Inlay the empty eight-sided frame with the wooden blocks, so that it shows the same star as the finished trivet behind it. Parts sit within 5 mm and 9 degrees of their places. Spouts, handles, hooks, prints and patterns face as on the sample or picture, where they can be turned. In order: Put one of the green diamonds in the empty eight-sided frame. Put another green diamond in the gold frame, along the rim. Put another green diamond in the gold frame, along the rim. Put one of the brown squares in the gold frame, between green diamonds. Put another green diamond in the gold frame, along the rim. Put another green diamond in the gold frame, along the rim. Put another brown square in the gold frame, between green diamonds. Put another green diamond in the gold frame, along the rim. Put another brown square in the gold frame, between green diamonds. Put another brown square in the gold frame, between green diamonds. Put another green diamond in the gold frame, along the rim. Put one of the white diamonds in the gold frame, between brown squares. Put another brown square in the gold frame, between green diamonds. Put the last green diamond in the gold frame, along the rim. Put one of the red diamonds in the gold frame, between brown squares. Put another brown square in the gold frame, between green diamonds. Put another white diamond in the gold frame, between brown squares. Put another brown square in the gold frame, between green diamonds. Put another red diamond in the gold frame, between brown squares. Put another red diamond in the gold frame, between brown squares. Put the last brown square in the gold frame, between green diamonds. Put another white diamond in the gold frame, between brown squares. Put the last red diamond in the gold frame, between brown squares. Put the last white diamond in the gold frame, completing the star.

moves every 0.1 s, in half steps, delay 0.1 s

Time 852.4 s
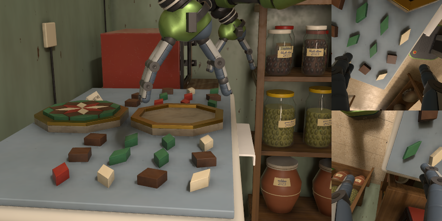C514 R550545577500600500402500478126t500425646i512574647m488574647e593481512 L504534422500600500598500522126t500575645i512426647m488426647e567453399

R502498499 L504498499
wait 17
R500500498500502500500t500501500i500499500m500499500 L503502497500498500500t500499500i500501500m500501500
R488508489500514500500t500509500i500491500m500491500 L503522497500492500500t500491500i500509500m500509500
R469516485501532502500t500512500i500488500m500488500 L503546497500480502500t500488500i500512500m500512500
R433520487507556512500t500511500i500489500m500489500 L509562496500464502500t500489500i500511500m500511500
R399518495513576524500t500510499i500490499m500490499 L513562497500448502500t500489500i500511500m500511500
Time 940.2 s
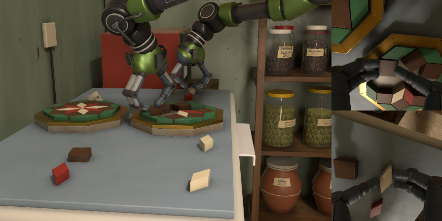C514 R517562569500600500598500521023t500480629i512520631m488519631e603485525 L486557484500600500581500559024t500522629i512480631m488480631e543467437

Rt500504500i500494499m500495500 Lt500499500i500501500m500501500
Rt500504500m500495500 L500492500t500501500i500499500m500499500
Rt500504501i500495500m500495500 L500488498t500502500i500497500m500497500
Rt500501500i500499500m500499500 L498480491500494500500t500504500i500496500m500496500
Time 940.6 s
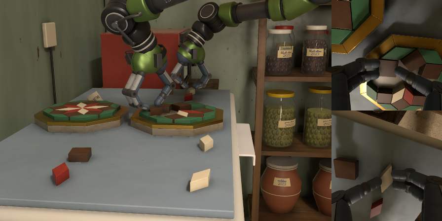C514 R517562569500600500598500521016t500483629i512516631m488516631e603485525 L486556484500600500580500559025t500522629i512480631m488480631e543466437

Rt500502499i500498499m500498499 L496472483500488500500t500503500i500496500m500496500
R502498499t500504497i500497497m500496497 L487474466500478500500
R500492498i500496497 L479478450500472500500
R501472494500498500500t500505498i500495498m500495498 L472488436500468500500
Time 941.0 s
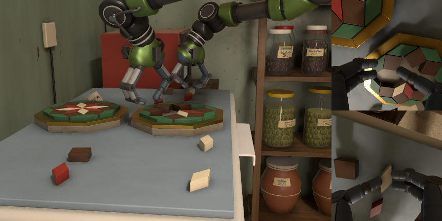C514 R517562569500600500598500521015t500484629i512515630m488515631e603485525 L484553481500600500575500566032t500525629i512476631m488476631e545469434

R499452485500494500500t500506497 L466494426500468500500
R494436462500490500500 L465498422500468500500
R488434436500486500500 L465498422500468500500
R483452406500484500500 L463498422500468500500
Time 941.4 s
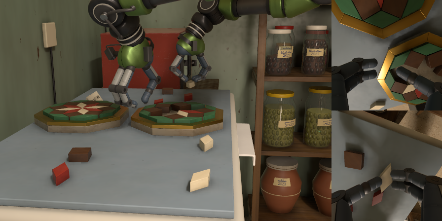C514 R516554566500600500597500525015t500483629i512515631m488515631e604485524 L479552469500600500562500579032t500525629i512476631m488476631e546471428

R480474384500484500500 L463498422500466502500
R476492373500484500500 L463498422500466502500
R475498367500484500500 L465500422500468502500
R475498367498484500500 L463500422500468500500
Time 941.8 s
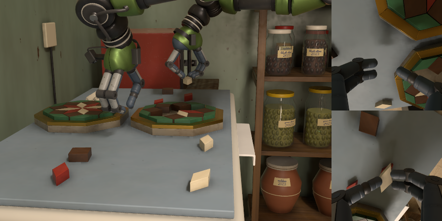C514 R512550547500600501594499534015t500483629i512515631m488515631e608485520 L472551456500600500545500589032t500525629i512476631m488476631e545472422

R475498367498484501500 L465500422500468500500
R477500367498484501500 L463498422500468500500
R477500367500484502500 L462498424500468500500
R477498367498482500500 L462498424500466502500
